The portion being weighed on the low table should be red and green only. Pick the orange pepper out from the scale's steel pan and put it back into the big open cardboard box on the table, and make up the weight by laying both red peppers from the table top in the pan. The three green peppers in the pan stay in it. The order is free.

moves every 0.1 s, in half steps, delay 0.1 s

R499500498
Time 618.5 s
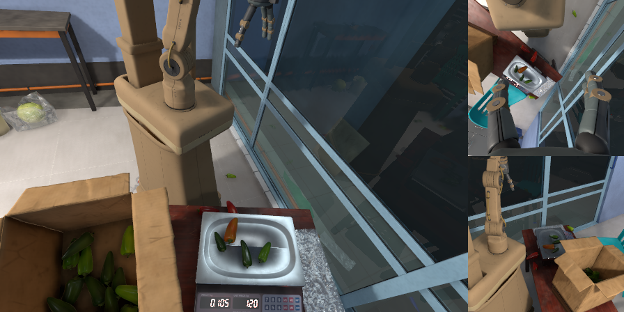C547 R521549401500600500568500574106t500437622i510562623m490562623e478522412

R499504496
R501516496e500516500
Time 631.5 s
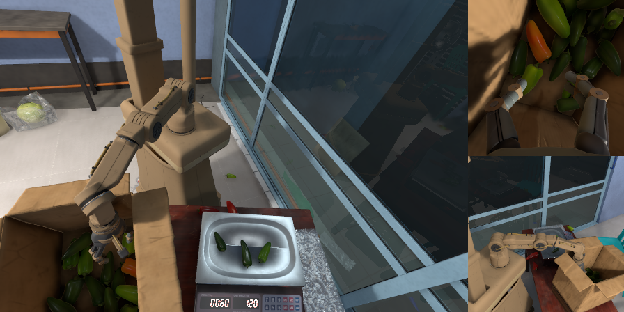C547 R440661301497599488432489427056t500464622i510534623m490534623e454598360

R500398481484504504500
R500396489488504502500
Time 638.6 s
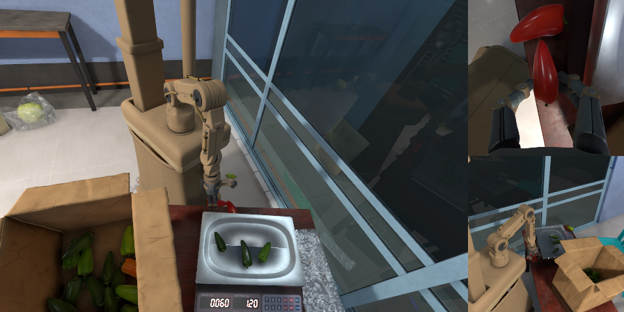C547 R508684357512598483496483402031t500477622i510522623m490523623e496577375

R584452455503524490500
R585458446503522490500
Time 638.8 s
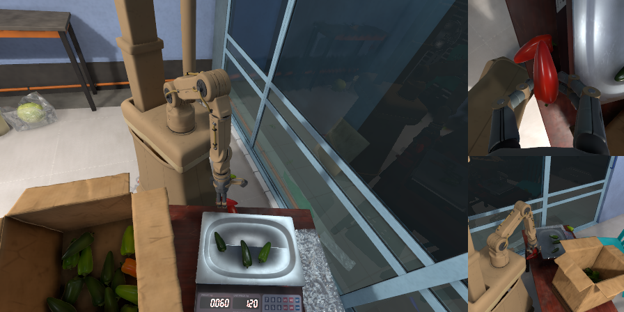C547 R517678354514597482486484402031t500477622i510522623m490523623e497573378

R585464440501520491500
R580470433501520491500
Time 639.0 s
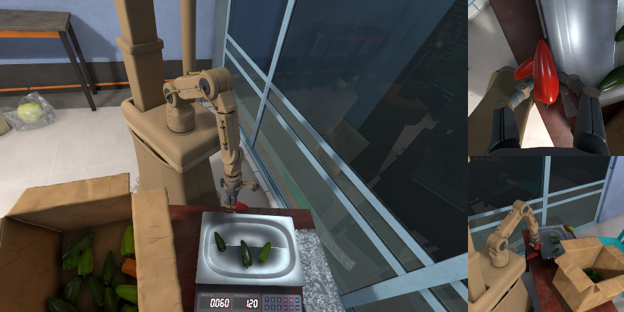C547 R527673348516597482477486404031t500477622i510522623m490523623e499573380

R577474430501522491500
R572476429502520493500
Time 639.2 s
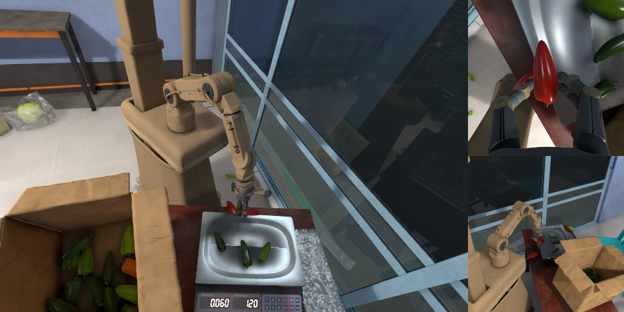C547 R536670341517597481469487406031t500477622i510522623m490523623e501577379

R566478434502516493500
R548484449500512494500
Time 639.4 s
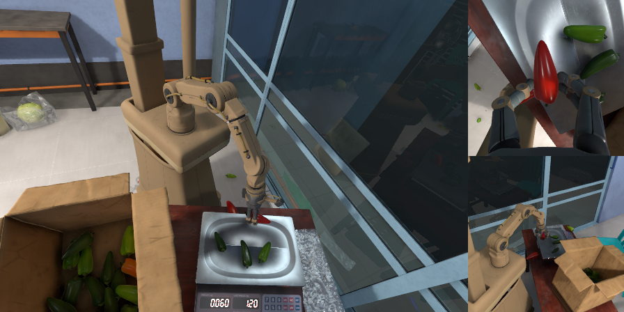C547 R544667333517597481462489408031t500477622i510522623m490523623e504583377

R531492468501508496500
R515496484
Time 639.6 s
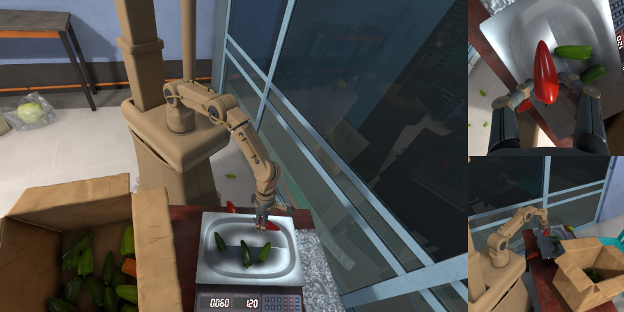C547 R550665327518596481457490410031t500477622i510522623m490523623e505591375

hold
hold
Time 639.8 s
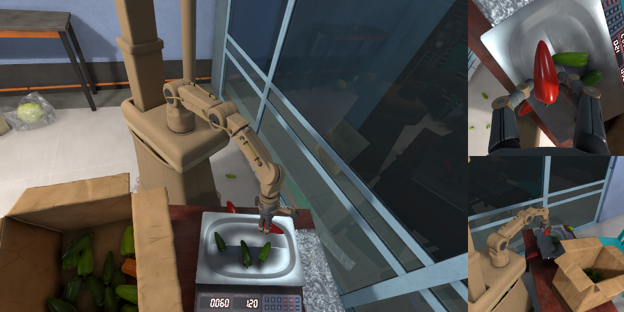C547 R552664326519596481455491411031t500477622i510522623m490523623e506595374

hold
hold
hold
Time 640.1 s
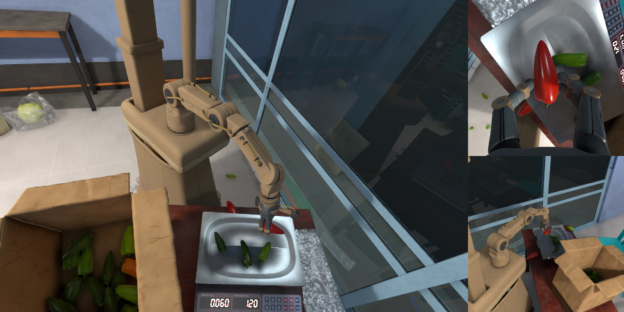C547 R552664326519596481455491411031t500477622i510522623m490523623e506595374

R497500499
hold
R497500499
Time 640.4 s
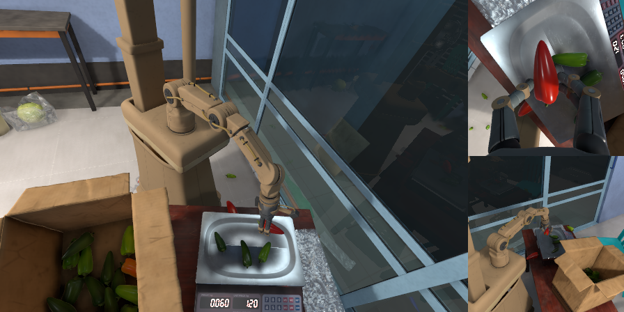C547 R552664326519596481455491411031t500477622i510522623m490523623e506595374

hold
hold
R496514499
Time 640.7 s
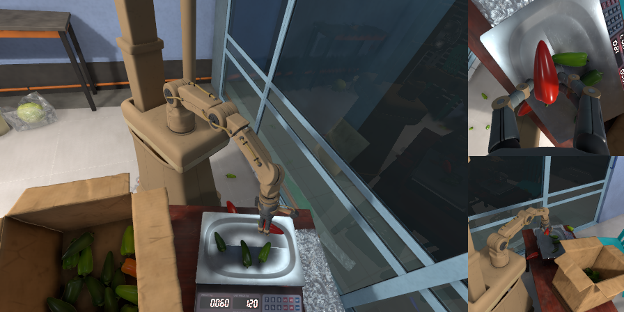C547 R552664326519596481455491411031t500477622i510522623m490523623e506595374

R493530498501502502500
R495542498
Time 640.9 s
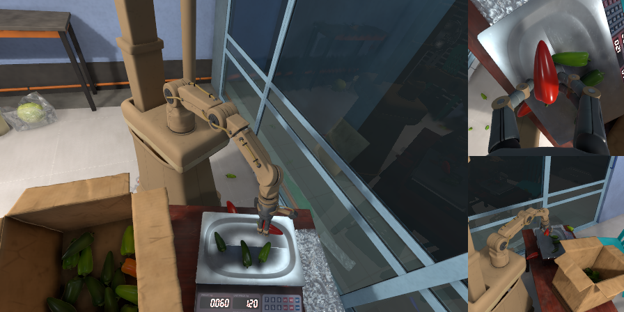C547 R551667326519596481455491411031t500477622i510522623m490523623e506595374

R496550499503500501500
R497544499
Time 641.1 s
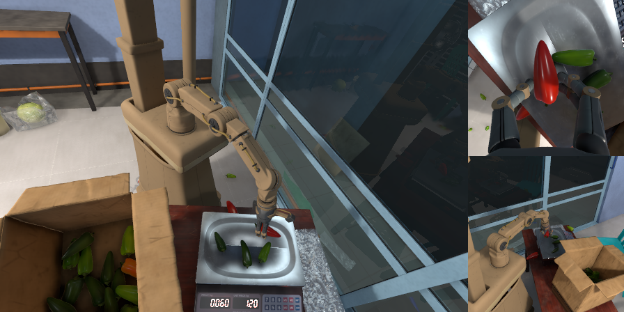C547 R551672326518597481455491411031t500477622i510522623m490523623e506599373

R499530498t500507499i500494499m500494499
R500516500t500502500i500498500m500498500
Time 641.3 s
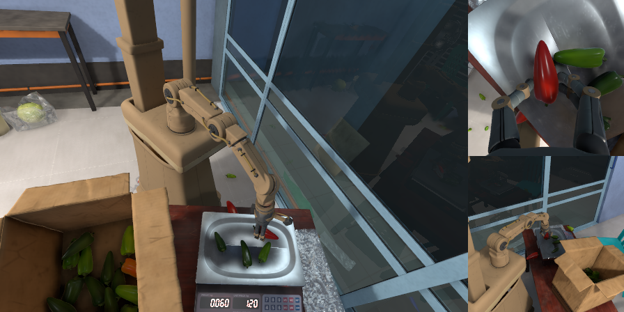C547 R551676326518597482455491411031t500477622i510522623m490523623e506603373

R500506500t500499500i500501500m500501500
R497504499i500501500m500501500
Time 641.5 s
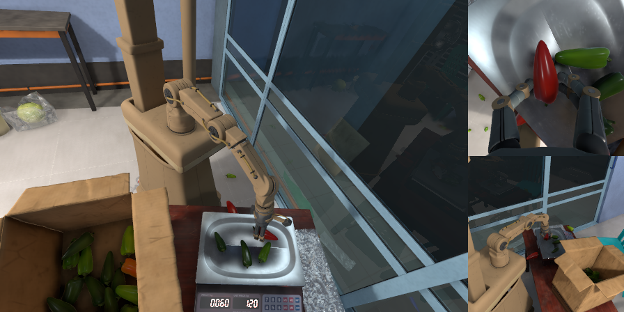C547 R551678326518597482455491411032t500476623i510523623m490523623e506605373

R497504499t500499500i500502500m500502500
Rt500498500i500503500m500503500
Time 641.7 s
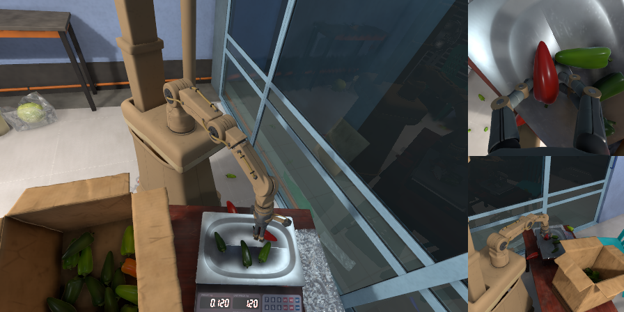C547 R551678326518597482455491411034t500475622i510524623m490524623e506606373

Rt500494500i500506500m500506500
Rt500489500i500511500m500511500
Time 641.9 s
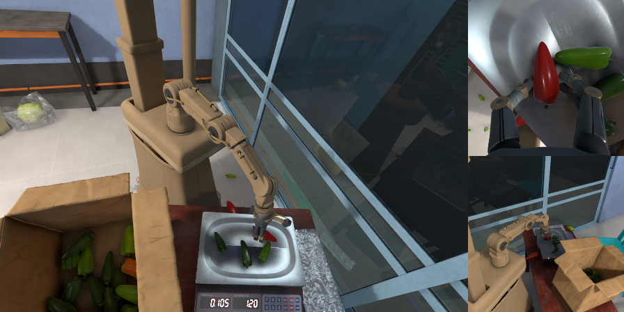C547 R551678326518597482455491411037t500474622i510525623m490526623e506606373

Rm500509500
hold
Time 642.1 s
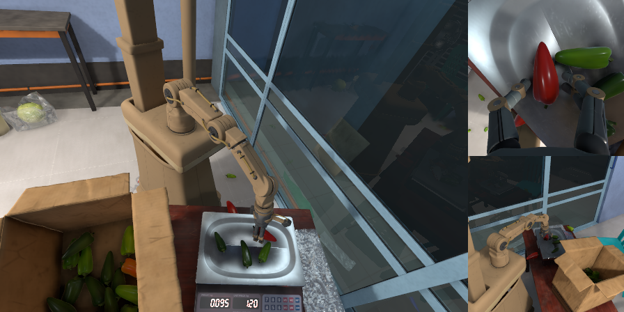C547 R551678326518597482455491411050t500468623i510531624m490532623e506606373

R498494501
R495480504498496501500
